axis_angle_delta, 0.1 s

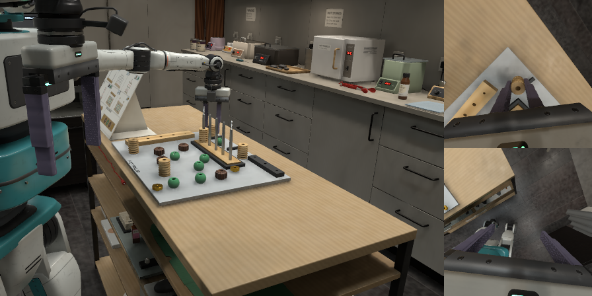R 318 -195 274, 0 0 -100, 0 -100 0, 128. L 351 748 44, 0 0 -100, 100 5 0, 34. Base. Camera 655 -749 493, -16 93 -32, 98 18 3

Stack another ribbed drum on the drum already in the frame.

right position: 0.0 0.0 0.0
left position: 0.0 0.0 2.0; rotation: -0.22 0.97 -0.04 0.1; gripper: 0.0
base: 0.0 0.0 0.0
